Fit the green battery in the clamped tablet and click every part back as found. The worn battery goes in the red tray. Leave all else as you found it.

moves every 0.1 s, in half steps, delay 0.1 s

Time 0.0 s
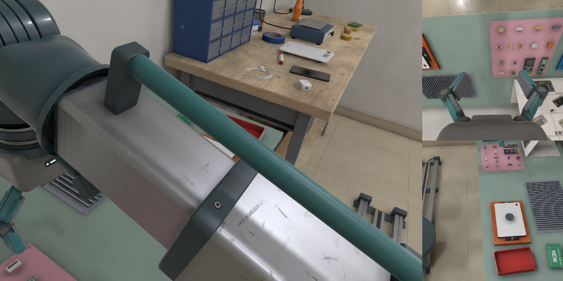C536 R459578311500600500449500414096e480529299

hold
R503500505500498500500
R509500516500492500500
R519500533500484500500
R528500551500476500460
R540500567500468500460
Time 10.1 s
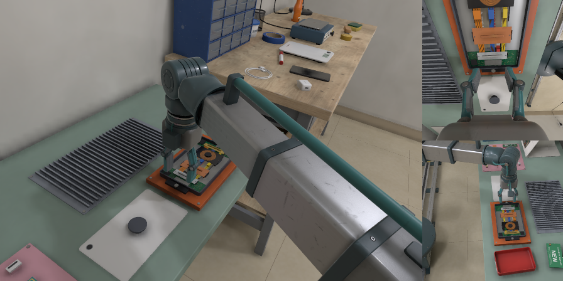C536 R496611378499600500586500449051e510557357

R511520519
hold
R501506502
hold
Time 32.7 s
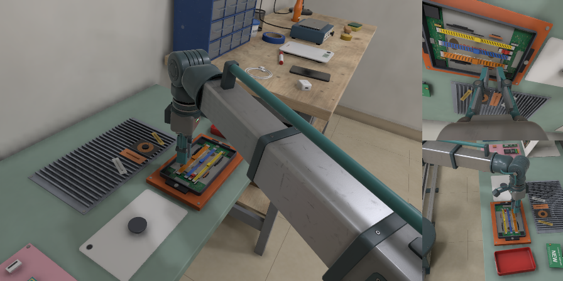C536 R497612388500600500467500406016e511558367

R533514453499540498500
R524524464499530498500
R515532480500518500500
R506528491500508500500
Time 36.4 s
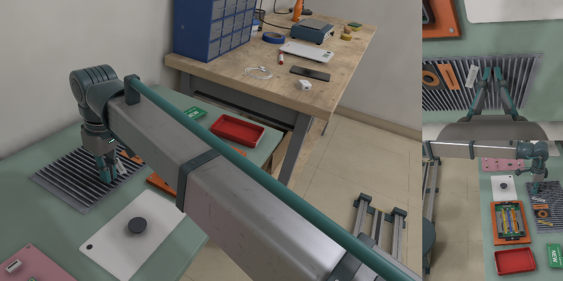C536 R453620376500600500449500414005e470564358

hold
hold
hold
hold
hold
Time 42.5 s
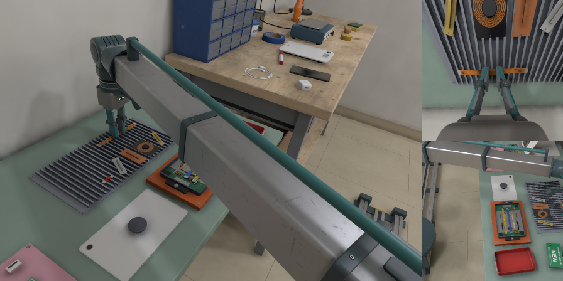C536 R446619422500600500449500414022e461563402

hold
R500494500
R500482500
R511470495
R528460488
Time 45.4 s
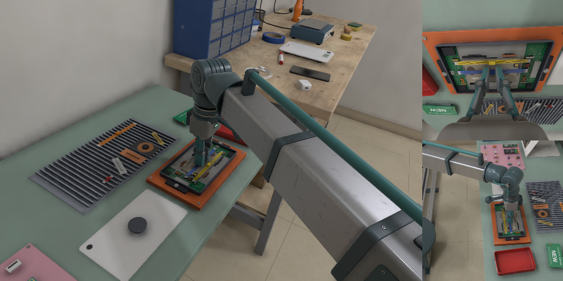C536 R507617395500600500449500414011e519562373

hold
hold
hold
R500492500
R494480502
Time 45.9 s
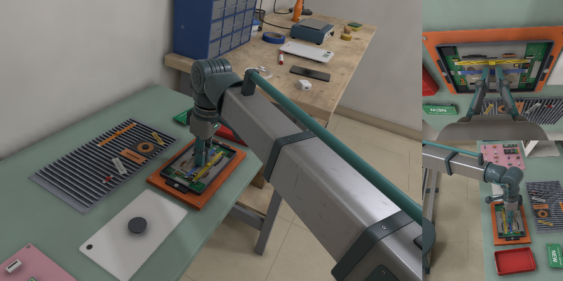C536 R507617395500600500449500414011e519562373

R472470512
R443470523
R412480538
R390490545
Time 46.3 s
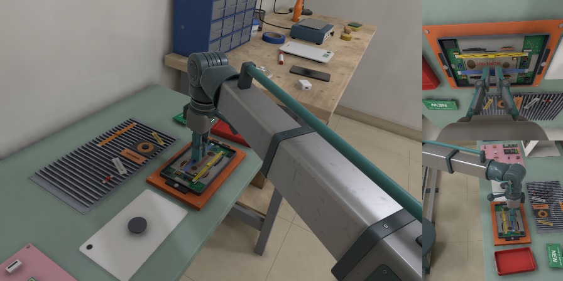C536 R502613397500600500449500414011e512558376

R379498551
R374500554
R373500555
R372500554
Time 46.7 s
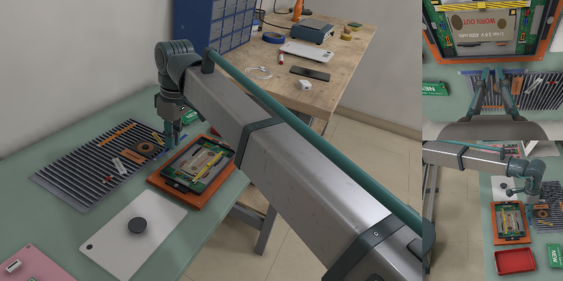C536 R482612406500600500449500414011e493557386

R373500553
R378502552
R393514546
R412530538
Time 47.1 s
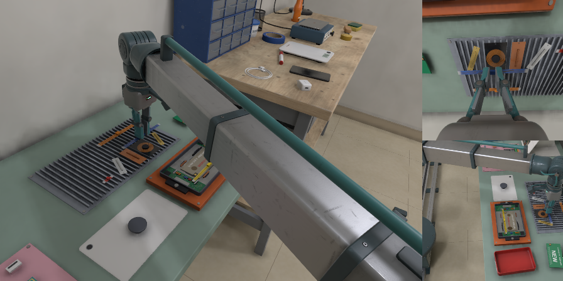C536 R461612415500600500449500414011e473558395

R446540524
R474540511
R491526501
R497512500
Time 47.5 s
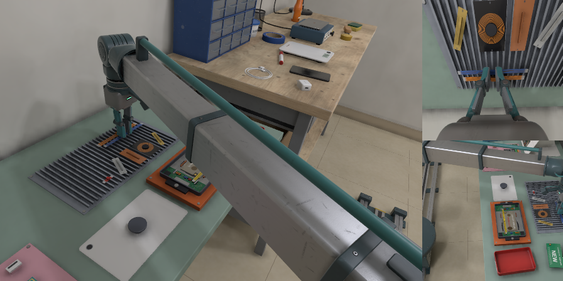C536 R452618419500600500449500414011e467563399

hold
hold
hold
R500500500500500500511
hold
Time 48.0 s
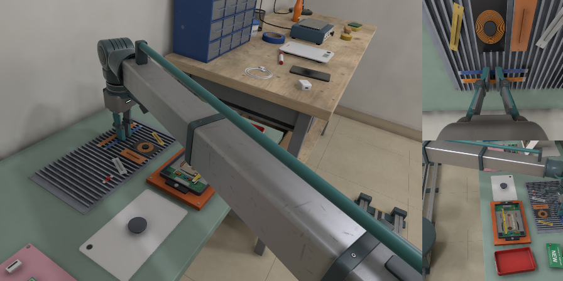C536 R451619419500600500449500414011e467564398

hold
hold
R500492500
R500480500
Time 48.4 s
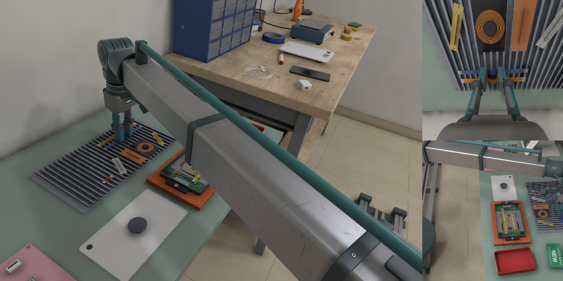C536 R451619419500600500449500414022e467563398

R517466493
R543460482
R576464466
R604478454
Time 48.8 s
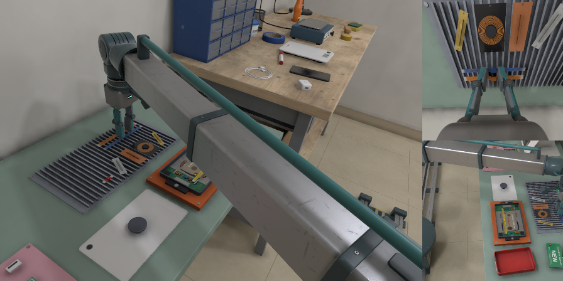C536 R455614417500600500449500414022e472558396

R623492445
R632498444
R632500441
R633500443
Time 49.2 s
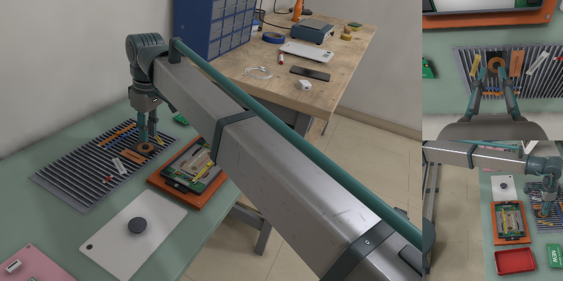C536 R475612408499600501449500414022e492557386

R632500441
R635500442
R626504443
R616510450
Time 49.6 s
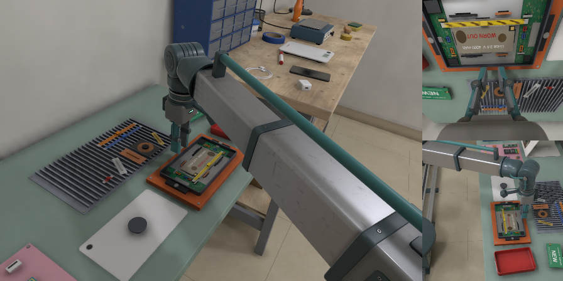C536 R498612399499600501449500414022e513558375

R587520461
R553532478
R522532489499500498500
R506522498
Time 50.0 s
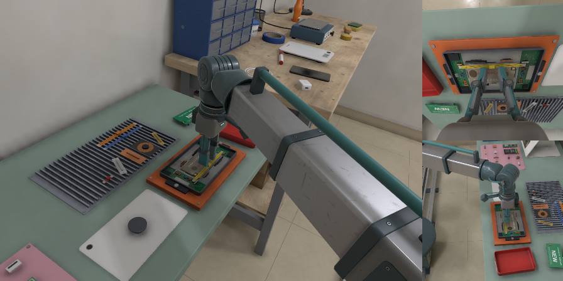C536 R512616392499600500449500414022e523561370

hold
R500504500500500500490
R500504500500500500490
R500504500500500500490
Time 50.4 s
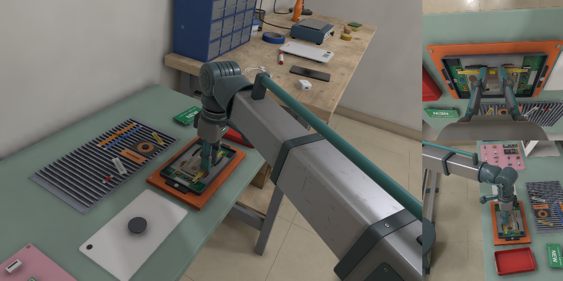C536 R512617392500600500449500414021e523562370

R499504498500500500488
hold
hold
R500504500
